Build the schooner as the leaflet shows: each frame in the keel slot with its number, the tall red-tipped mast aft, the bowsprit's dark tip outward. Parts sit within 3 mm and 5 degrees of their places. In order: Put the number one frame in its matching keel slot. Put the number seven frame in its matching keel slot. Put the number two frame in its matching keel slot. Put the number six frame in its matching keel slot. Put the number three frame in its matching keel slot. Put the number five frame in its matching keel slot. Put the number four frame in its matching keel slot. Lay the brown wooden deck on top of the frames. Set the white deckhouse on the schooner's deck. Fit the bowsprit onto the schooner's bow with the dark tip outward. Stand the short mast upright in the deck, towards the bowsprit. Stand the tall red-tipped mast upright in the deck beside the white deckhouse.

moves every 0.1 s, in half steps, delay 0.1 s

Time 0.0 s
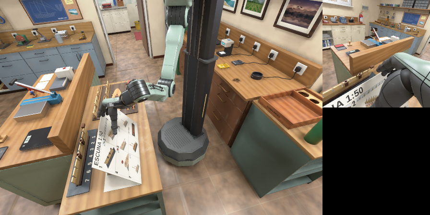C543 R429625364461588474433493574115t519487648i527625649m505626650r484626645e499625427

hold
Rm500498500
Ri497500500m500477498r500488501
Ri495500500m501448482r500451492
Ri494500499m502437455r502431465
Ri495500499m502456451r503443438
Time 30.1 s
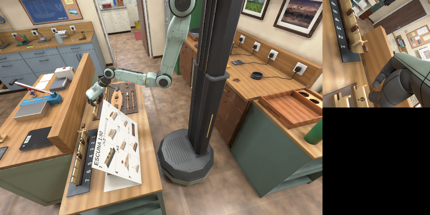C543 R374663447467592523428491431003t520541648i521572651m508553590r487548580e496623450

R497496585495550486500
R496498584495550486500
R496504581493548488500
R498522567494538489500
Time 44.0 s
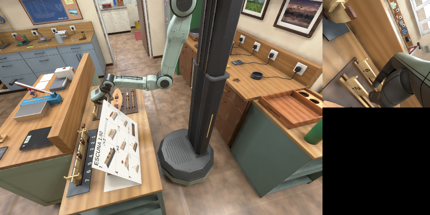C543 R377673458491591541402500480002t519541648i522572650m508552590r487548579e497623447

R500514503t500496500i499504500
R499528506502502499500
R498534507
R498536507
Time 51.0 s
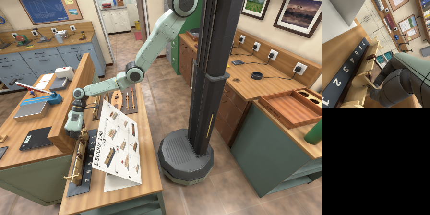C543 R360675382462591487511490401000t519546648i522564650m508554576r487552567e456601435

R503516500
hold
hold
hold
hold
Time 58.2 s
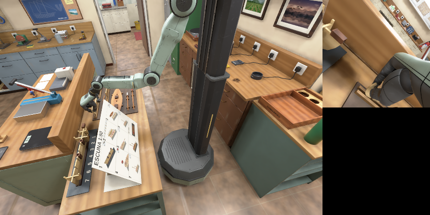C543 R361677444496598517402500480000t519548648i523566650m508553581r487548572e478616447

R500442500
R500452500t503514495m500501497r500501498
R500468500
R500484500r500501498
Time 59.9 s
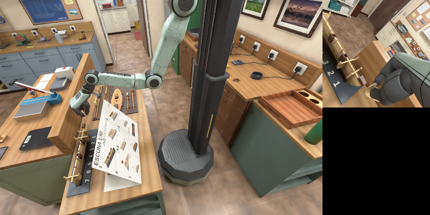C543 R368656410487598512420496440000t519548648i523566650m508554576r486552567e480617441

R525482378496452501500
R525490378494452502500
R525494378495452504500
R525500378495452504500
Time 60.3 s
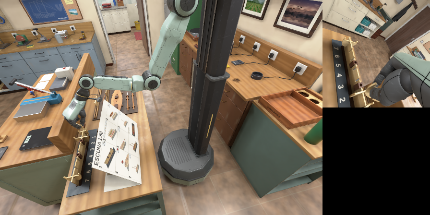C543 R374653383482598504446493416000t520548648i523566650m508554576r486552567e477615435

R525506378494454502500
R525510378494454502500
R523512382495454504500
R521512396497460502500
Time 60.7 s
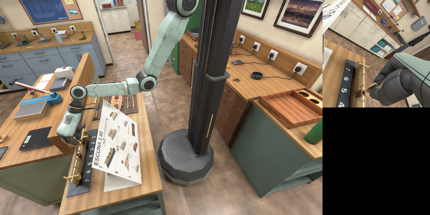C543 R380654356480598494479490403000t520548648i523566650m508554576r486552567e472611426

R519514415496466501500
R512522440496476501500
R506530465498486501500
R502532483
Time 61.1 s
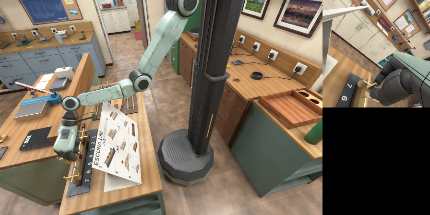C543 R383659339481597489501489401000t520548648i523566650m508554576r486552567e465604418

R501530494497498500500
R499518498
hold
hold
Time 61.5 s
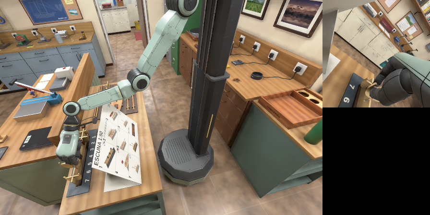C543 R384664338481597487503488401000t520548648i523566650m508554576r486552567e463602416

R501500502t505514495
R501502502
R501510502501498502500
R500518503501496502500
R498524501
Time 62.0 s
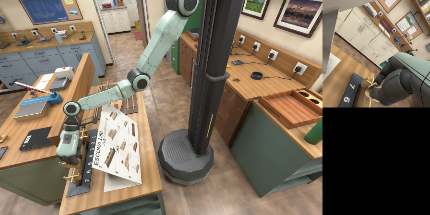C543 R384665338481597488504488401000t520548648i523566650m508554576r486552567e463602416

R498528501
R500528500
R500524500
R500522500
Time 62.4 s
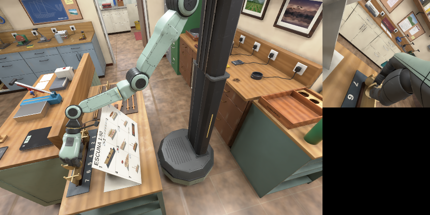C543 R383671338481597488505488401000t520548648i523566650m508554576r486552567e462600416

R500524500
R500524500
R500524500
hold
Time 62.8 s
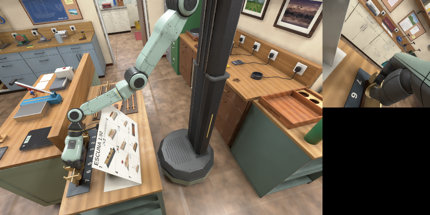C543 R383676338481597487505488401000t520548648i523566650m508554576r486552567e460599415

R501504502
hold
hold
Rt504511496i501489496
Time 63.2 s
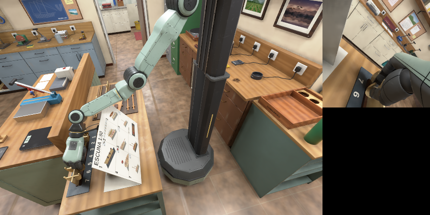C543 R383678338480597487505488401000t520548648i523566650m508554576r486552567e460598414

Rt501504499i500496499
Rt500499500i501500500
Ri501500500
Rt501499500i500500499
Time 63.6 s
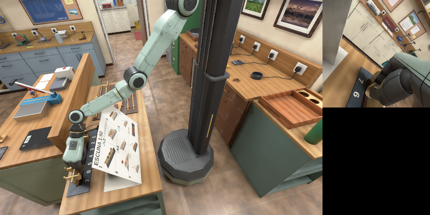C543 R384678338480597487505488401000t520547648i523567651m508554576r486552567e460598414

Ri500501500
Rt500497500i499503500
Rt500496500i499504500
Rt500497500m500500501r500499501
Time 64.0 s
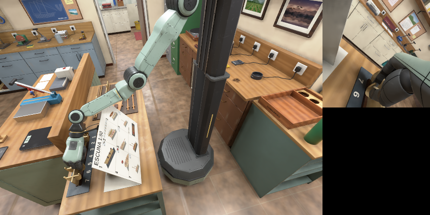C543 R383678338481597487505488401000t520545648i523569651m508554576r486552567e460598414

Rt500498500m500499506r500498505
R500498500502498499500i499500500m500499505r501497508
R500486500504494499500t500499500i499500500m500499508r501497508
R502470499508488501500m500500505r500499506
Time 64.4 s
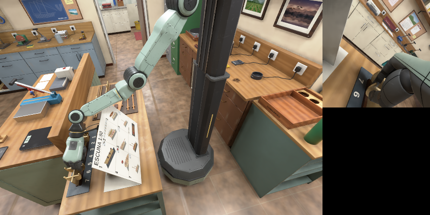C543 R384678338481597488506489401001t520542648i522572650m508553580r486550572e459598414

R503454498514482499500m500501505r500500504
R504444499516480498500m500500503
R503440500512486499500m500500503
R502444509506494498500m500500502r500500501
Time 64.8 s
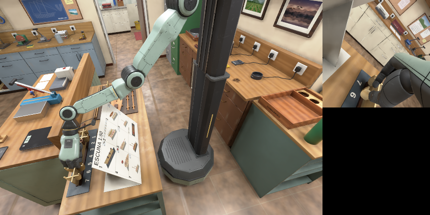C543 R384669338482598494517497402002t520541648i521572650m508553587r487549579e458595412

R496460538503506498500m500500502
R492478572502516499500
R489492601499522498500
R488498620499528498500
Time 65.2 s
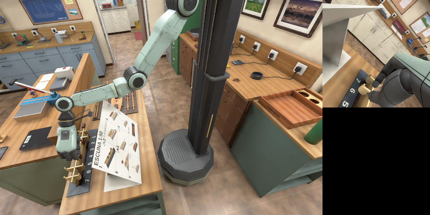C543 R384660346482598498515500401002t520541648i521572650m508553589r487549580e460600416

R487502625500530500500
R487504628502530499500
R487502625502530499500
R486502626502532499500
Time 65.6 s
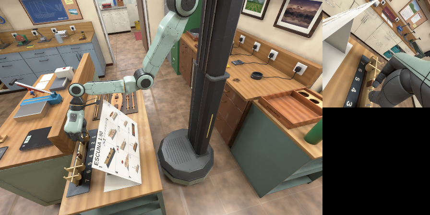C543 R381659373483598501493499400002t520541648i521572650m508553589r487549580e469610430

R485502629500532500500
R485502629500530500500
R485502629503530500500
R486500626503530500500
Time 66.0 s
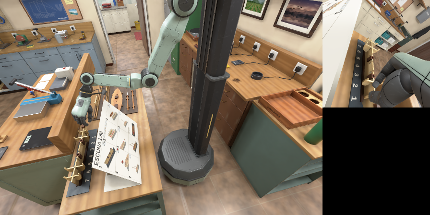C543 R378659401483599504470499404002t520541648i521572650m508553590r487549580e475615441

R487502625502530499500
R486500626502530499500
R486500626503530500500
R486500626503532500500
